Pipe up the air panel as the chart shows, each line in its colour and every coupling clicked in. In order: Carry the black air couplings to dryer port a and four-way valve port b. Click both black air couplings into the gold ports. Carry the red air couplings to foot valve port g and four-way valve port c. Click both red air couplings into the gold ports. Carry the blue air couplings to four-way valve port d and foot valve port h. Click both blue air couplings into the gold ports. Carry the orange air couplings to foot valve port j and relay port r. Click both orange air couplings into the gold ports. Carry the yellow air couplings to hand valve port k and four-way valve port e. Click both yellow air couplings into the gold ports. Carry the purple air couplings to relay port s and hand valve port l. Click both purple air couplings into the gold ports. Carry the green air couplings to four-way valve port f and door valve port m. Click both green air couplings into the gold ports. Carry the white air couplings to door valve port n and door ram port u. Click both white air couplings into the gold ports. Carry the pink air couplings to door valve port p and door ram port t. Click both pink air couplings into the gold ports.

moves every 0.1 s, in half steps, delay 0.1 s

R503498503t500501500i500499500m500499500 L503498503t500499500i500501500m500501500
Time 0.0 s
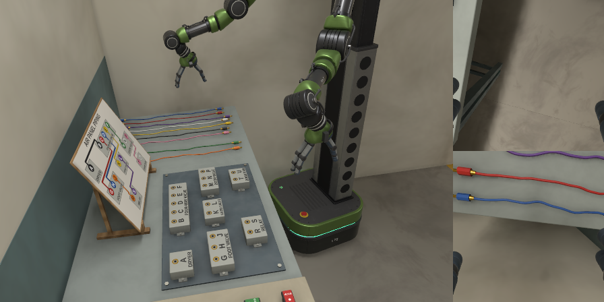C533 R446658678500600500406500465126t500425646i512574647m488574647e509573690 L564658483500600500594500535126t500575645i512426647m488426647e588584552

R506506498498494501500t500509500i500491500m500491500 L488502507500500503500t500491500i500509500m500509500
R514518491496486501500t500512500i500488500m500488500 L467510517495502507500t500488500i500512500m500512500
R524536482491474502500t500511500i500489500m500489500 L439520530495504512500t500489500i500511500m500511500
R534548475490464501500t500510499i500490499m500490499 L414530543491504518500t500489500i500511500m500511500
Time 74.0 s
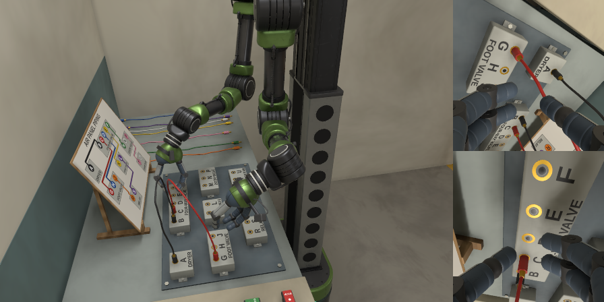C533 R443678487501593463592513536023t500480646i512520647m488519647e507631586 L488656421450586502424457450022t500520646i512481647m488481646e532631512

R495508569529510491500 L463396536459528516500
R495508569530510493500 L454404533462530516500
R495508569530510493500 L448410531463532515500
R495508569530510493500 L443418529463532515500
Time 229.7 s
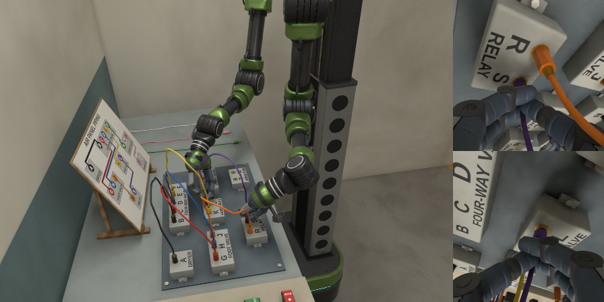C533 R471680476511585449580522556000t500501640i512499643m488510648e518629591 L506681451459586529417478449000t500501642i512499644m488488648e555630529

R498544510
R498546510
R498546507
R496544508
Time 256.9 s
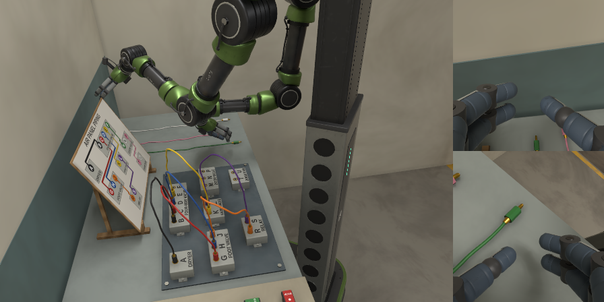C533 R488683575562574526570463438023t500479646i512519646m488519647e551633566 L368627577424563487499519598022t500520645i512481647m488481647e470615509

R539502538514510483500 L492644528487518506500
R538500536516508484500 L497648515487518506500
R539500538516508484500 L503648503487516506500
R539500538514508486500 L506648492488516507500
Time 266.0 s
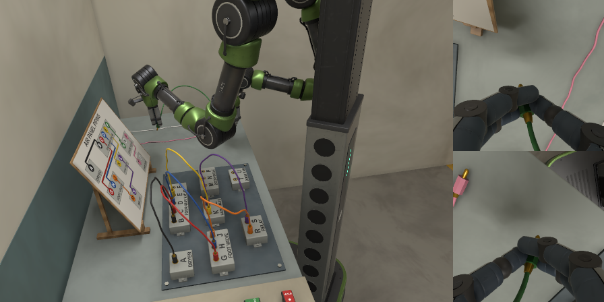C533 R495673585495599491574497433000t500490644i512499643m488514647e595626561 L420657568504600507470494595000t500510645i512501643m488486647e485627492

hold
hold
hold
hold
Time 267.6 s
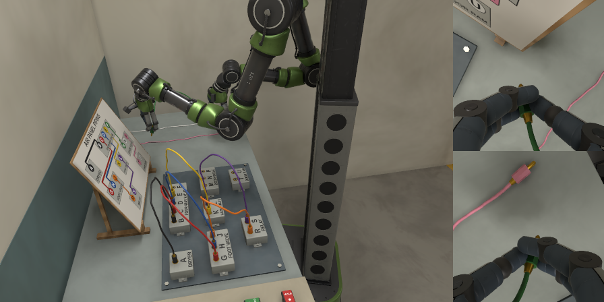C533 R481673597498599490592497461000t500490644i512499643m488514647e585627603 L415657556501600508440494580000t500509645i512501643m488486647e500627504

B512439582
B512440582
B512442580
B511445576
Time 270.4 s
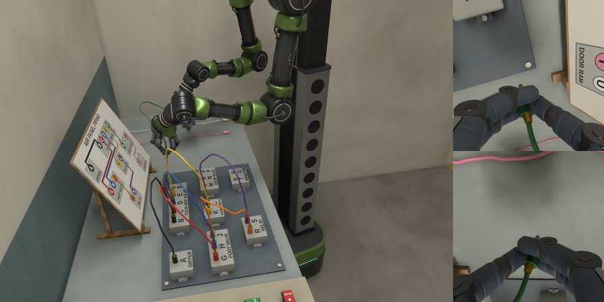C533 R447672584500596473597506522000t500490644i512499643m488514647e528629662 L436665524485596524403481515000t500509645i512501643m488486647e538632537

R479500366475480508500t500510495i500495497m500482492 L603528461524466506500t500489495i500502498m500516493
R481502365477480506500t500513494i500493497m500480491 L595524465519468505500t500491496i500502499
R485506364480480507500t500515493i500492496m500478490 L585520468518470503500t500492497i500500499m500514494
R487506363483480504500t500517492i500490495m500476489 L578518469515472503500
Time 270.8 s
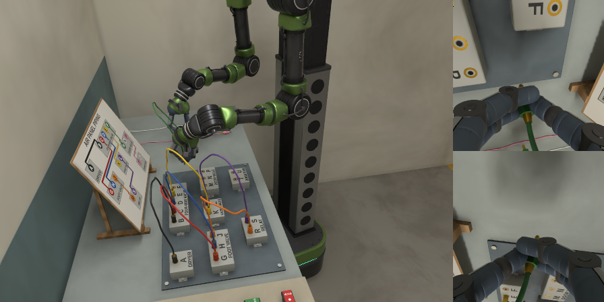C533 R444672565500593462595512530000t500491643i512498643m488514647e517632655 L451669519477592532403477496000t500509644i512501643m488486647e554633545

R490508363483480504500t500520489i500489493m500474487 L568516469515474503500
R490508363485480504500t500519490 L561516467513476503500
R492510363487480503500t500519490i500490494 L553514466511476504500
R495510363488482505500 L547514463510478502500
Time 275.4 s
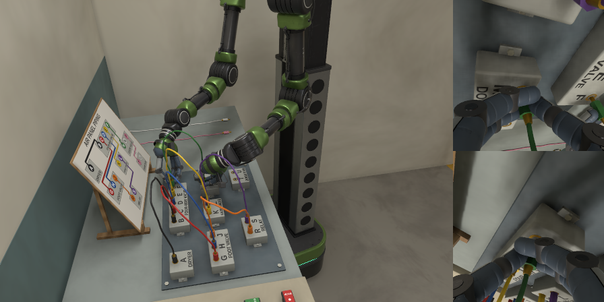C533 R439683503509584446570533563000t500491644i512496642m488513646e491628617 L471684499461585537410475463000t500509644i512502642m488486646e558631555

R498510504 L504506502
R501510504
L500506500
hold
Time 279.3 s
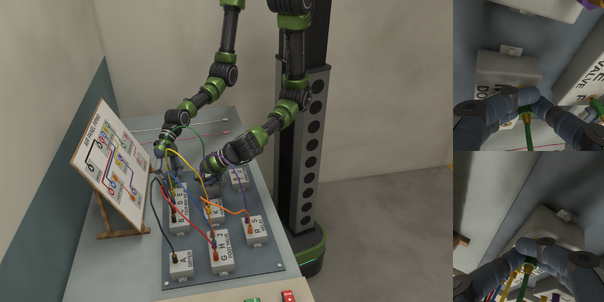C533 R439683503509585448573530562001t500488644i512497642m488516647e491628617 L471683499462585536410476463002t500511644i512501642m488483647e559631555

R506472498508524488500t500496501i500516503m500504500 L501472510t500505500i500486503m500496499
R504482499t500496501i500515503m500501500 Lt500505501i500487504m500499500
Rt500497501i500511502m500498500 Li500491503m500502500
Ri500506502m500498500 Li500494502
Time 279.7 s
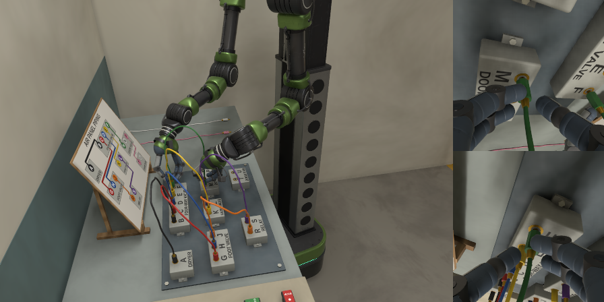C533 R440680503509586450581523554013t500484645i512510645m488519646e491627615 L471680500463586535410477462014t500516645i512489645m488480646e560631556

hold
Lt500501500
Rt500504500i500496500m500495500 Lt500495500i500504500m500504500
R498500504 L503500500t500495500
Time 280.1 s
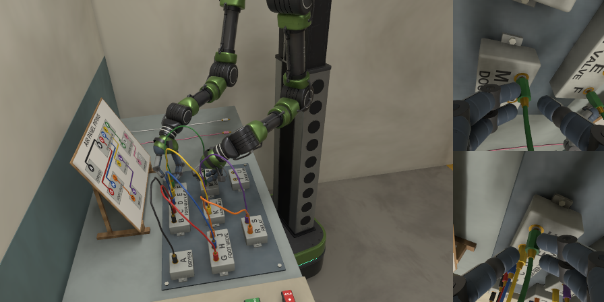C533 R440680503509586450581523553017t500483645i512516646m488517646e491627615 L470680500463586535410478462017t500517645i512484646m488482646e560631556

Ri500495500m500495500 L502500499i500505500m500504500
Rt500504500i500496500m500495500 Lt500495500i500505500m500504500
R498498501t500504500i500496500m500495500 Lt500495500i500505500m500504500
Ri500495500m500495500 Lt500495500i500505500m500504500
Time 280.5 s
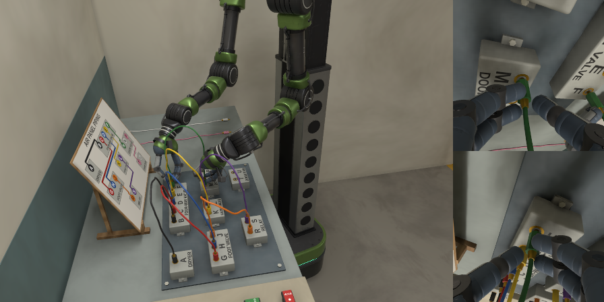C533 R439680503509586450581523554007t500488645i512511646m488511647e491627615 L471680500463586535410478462006t500511645i512490647m488487646e560631556

R498500501t500504500i500495500m500495500 L500500500t500495500i500501500m500504500
R497504500t500504501i500495500m500495500 L497504500t500496500i500499500m500505500
R494510499t500505498i500496498m500495498 L493508498t500494497i500506498m500505498
R493516498t500518491i500485493m500484493 L492514496t500482490i500516493m500515493
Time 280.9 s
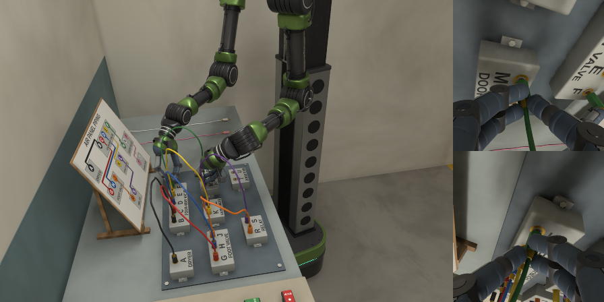C533 R439680503509586450581523554002t500490646i512509647m488509647e491627615 L471680500463586535410477462000t500507646i512492647m488489647e560631556

R493518498t500529481i500475487m500475486 L492516496t500472481i500525487m500524487
Rt500532478i500473485m500472484 Lt500470480i500523487m500527486
Rt500530480 Lt500473481i500519489
Rt500525483i500483489
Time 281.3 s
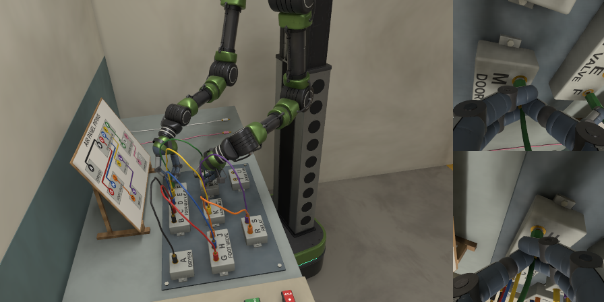C533 R439680502509586449581523553000t500496642i512499643m488509647e490627614 L470681500463586535410478462000t500502643i512500644m488489646e559631554

R493516504t500523485i500484491m500472485 L496512495t500475483
Rt500520488i500487493m500475487
Rt500518490i500489494m500477489
Rt500515492i500491495m500479490
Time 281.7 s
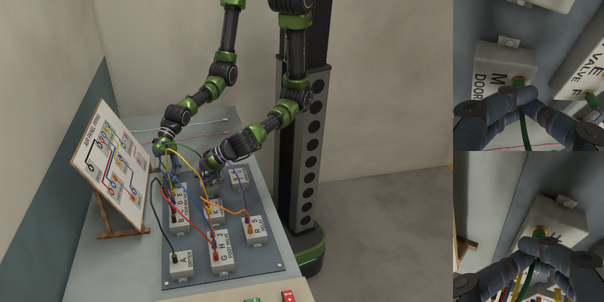C533 R439680502510585449582523553000t500497642i512499643m488509647e490627614 L470681500463586536410478461000t500502642i512500643m488489646e559632554

hold
Rt500517491i500489495m500478490
hold
Rt500518490i500488494m500477489
Rt500519489i500487492m500476488 L496512495
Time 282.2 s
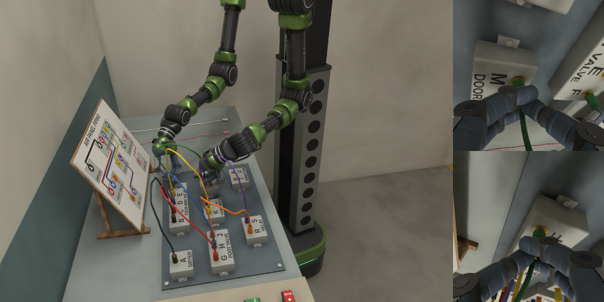C533 R439680502509585449582523553000t500496642i512500644m488509647e490627614 L469681500463586536410478461000t500502642i512500643m488489646e559632554

R497518505 L495514497
R494522505t500520488i500486492m500475487 L493518495
R494526505 L495520497
R494530505t500522487i500486492m500474487 L496522495
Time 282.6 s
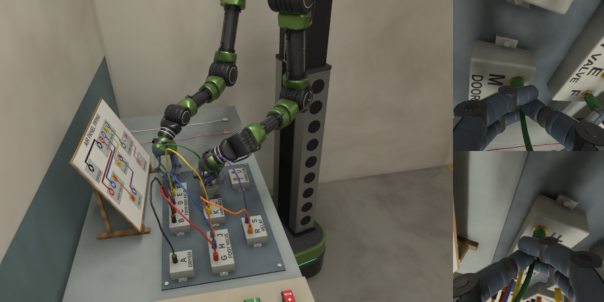C533 R439680502510585449582523553000t500496642i512499643m488509647e490627614 L469681500463586536411478461000t500501642i512500643m488490646e558632554

R495534507 L497526497
R495538507t500523486i500485491m500473486 L497528497
R497540505 L497528497
Rt500524484i500484490m500473485 L496528495
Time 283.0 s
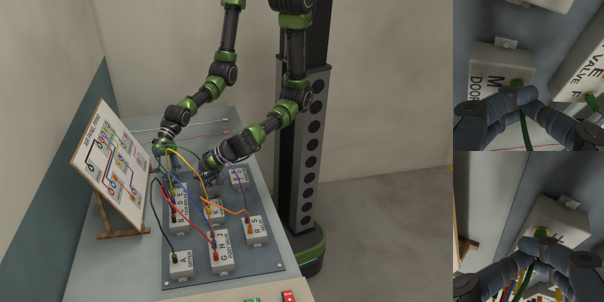C533 R438681502509585448582524553000t500497642i512499643m488508647e490626613 L469682500463586536411477461000t500501642i512500643m488490646e558632553

R497538503 L495528497
R494538505 L495528494
R492534506 L495528491
R493528511 L499526490
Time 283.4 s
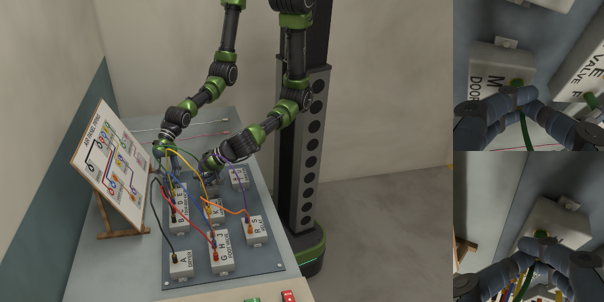C533 R438682501509585448582524553000t500498641i512499643m488507646e489626613 L469682500463586536411477461000t500501642i512501643m488490645e558632553

R496528514 L504526492
R497528513 L503526495
R499528508 L502526496
R496528508 L499526496
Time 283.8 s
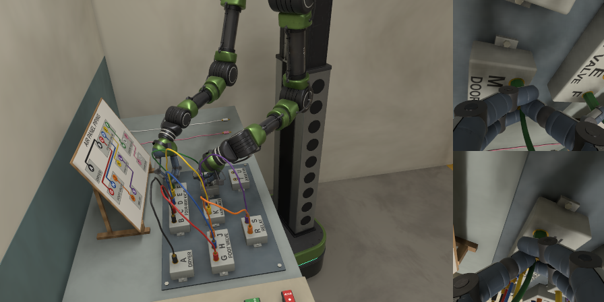C533 R439682502509585448582524553000t500498641i512499643m488507646e490626613 L469682500463585536411477461000t500501642i512501643m488491645e558632553

R494528508 L498526494
hold
hold
hold
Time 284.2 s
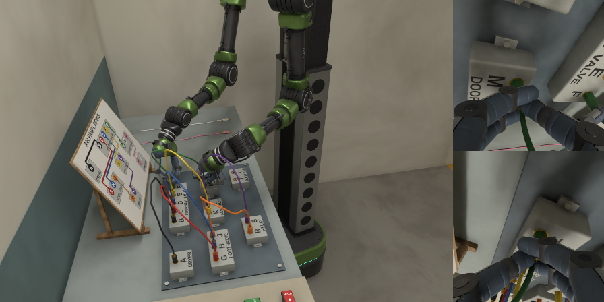C533 R439682502509585448581524553000t500498641i512499643m488507646e490626613 L469682500463585536411477461000t500501642i512501643m488491645e558632553

R499510506t500520488i500487492m500477488 L502510499t500480486i500514491m500522489
R505496503t500506496i500500498m500491494 L504496505t500494496i500501498m500510496
R507494502t500489503i500515503m500507500 L506494508t500512502i500486502m500495500
R508492504t500482504i500519503m500513500 L509492508t500518504i500481503m500490501
R507486515t500480505i500519504m500513501 L515486503497500500500t500521504m500489501
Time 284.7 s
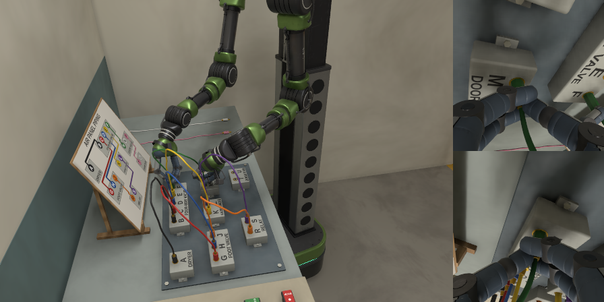C533 R439682502509586450582523553000t500496641i512501642m488508646e490627614 L469682500463586535411478461000t500503642i512500643m488490646e559632555

R506480529500500500500t500488503i500521505m500512501 L525478495t500513503i500480505m500491501
R504468546t500496501i500519504m500508500 L537464482t500504501i500484504
R498462559t500501500i500508502m500501500 L545448470i500494501m500499500
R498460569504502499500i500499500m500498500 L554426468493504498500i500501500m500502500
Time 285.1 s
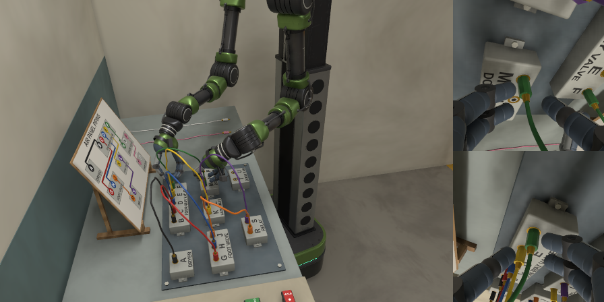C533 R439678506509586450582523553027t500479646i512523647m488523647e492628617 L473678499463587534411477461026t500521646i512478647m488479647e560631556

R504464577508504501500m500496500 L559404471485506494500
R511466585514504501500i500496499 L559386480476510494500
R519464594517506502500 L554378489471514493500
R523462606520508502500 L534380497465518495500i500501500
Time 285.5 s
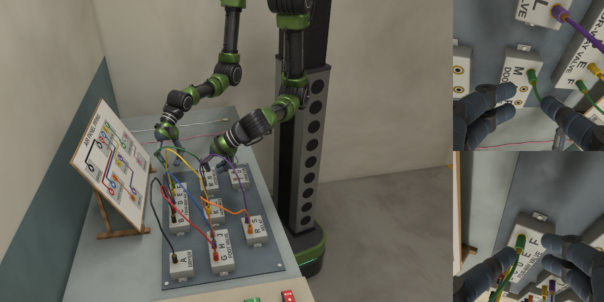C533 R440672518507589454582520553023t500480646i512520647m488519647e496631625 L482663494466590528409476466023t500521646i512480647m488481647e558631558

R527460613520508502500 L511390501462520495500
R527460616520508502500 L481406503460524499500
R527458613521508500500 L456422503460526502500
R526460609521510500500 L431438505461528506500
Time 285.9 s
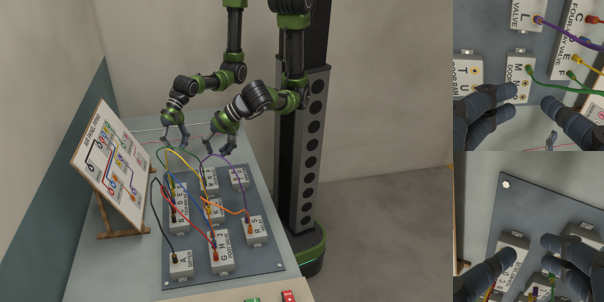C533 R443667533505592462584516551022t500480646i512520646m488519647e502633635 L484647493470594514406473480023t500521646i512481647m488481647e558631558

R526460606521510500500 L414448509464530510500
R526462606520510502500 L401458515465530511500
R526462606520510502500 L392462520466530513500
R528462605520510502500 L384468527466530513500
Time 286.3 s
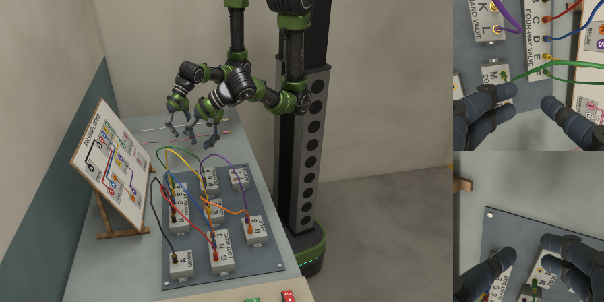C533 R447660553502596473587511548022t500480646i512520646m488519647e507633643 L469638494467594498406467504023t500521646i512481647m488481647e557632550

R529460606521510500500 L379472530465530511500
R529458606521510500500 L379474533464530510500
R529458606521508500500 L385476534462528508500
R527464598518508500500 L404478528465522505500
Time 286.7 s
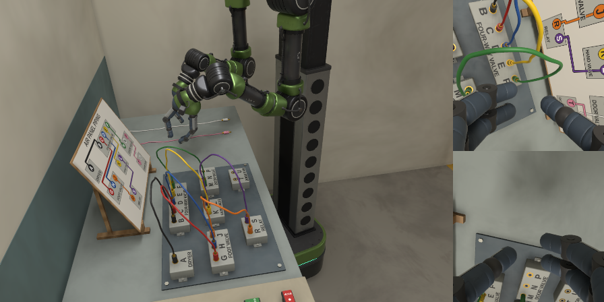C533 R452654570500599484590507544022t500480646i512520646m488519647e512633651 L450633498461591485410465526023t500521646i512481647m488481647e551633543

R522470583516508500500 L427482522469516503500
R516480554 L456488513480510501500
hold
hold
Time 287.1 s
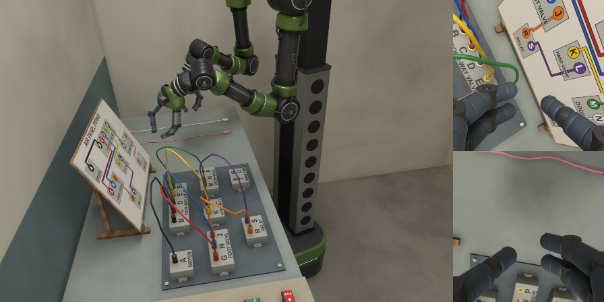C533 R455649582500600491591504541022t500480646i512520646m488519647e517632657 L439631501458588475413469538023t500521646i512481647m488481647e544633539

R503498503503500500500
hold
hold
hold
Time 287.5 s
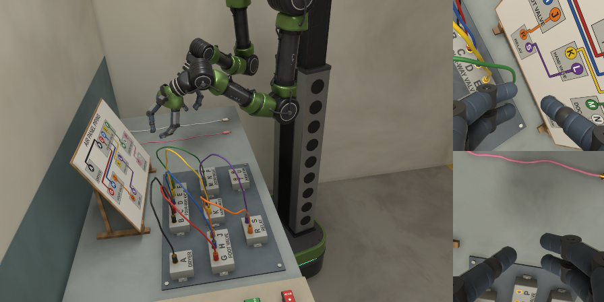C533 R455649583500600493591503540022t500480646i512520646m488519647e517632657 L438630501458587475413470540023t500521646i512481647m488481647e543633538

B500501498
B500503491
B500507482
R502500499 B499510471
B499514462
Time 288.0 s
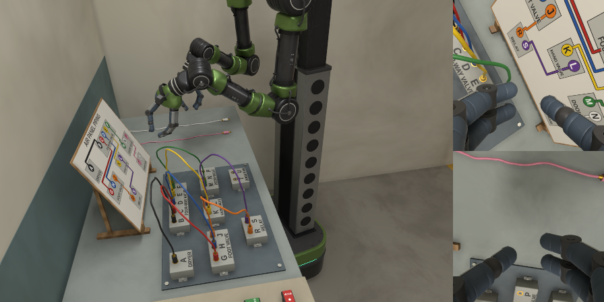C533 R455649584500600493592503538022t500480646i512520646m488519647e518632656 L436630503457587476414470542023t500521646i512481647m488481647e542633537

B499516452
B499519444
B499522437
B499524431
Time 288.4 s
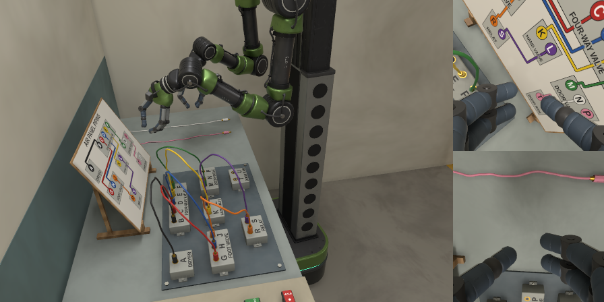C533 R456649590499600493597503526022t500480646i512520646m488519647e529632653 L427630512454587482421470553023t500521646i512481647m488481647e536633533

B500526425
B500527421
B500528418
B500529416
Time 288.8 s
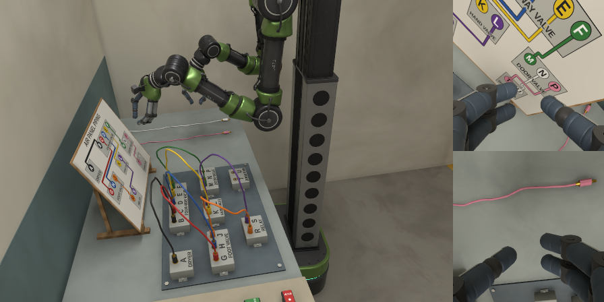C533 R460649599497600493600503505022t500480646i512520646m488519647e544632646 L414630529452587492433470568023t500521646i512481647m488481647e526633526

B500529415
B499529416
B499528418
B499527422
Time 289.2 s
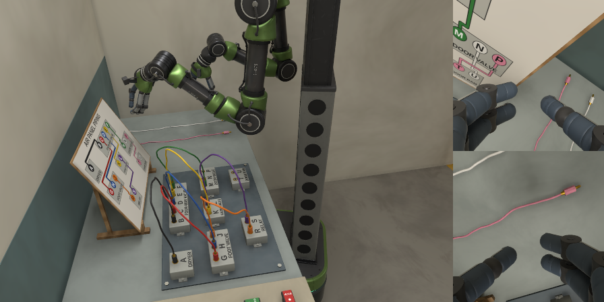C533 R467649609496600494598503480022t500480646i512520646m488519647e560632634 L405630552451587504452470582023t500521646i512481647m488481647e513633522

B500525426
B500523431
B500522437
B499519445
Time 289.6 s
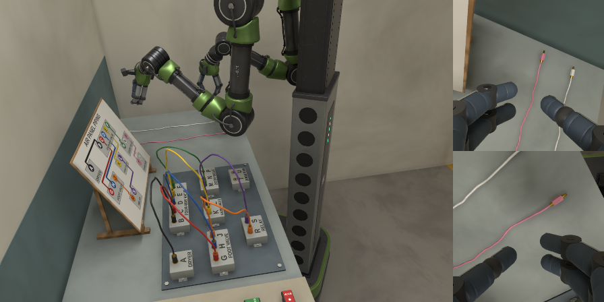C533 R474649615495600495592503462022t500480646i512520646m488519647e571632620 L403630571453587513469470590023t500521646i512481647m488481647e501633521

B499516454
B499513463
B499510472
B500506482
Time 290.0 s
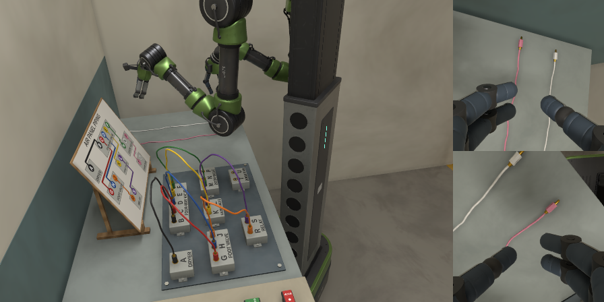C533 R480649619494600496585503447022t500480646i512520646m488519647e576632610 L403630587455587521484470594023t500521646i512481647m488481647e493633522

B500502492
hold
hold
hold
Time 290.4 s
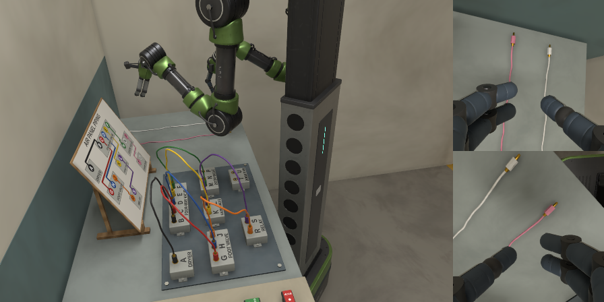C533 R481649620494600496583503444022t500480646i512520646m488519647e577632607 L403631591456587522487470594023t500521646i512481647m488481647e491633522

hold
hold
hold
hold
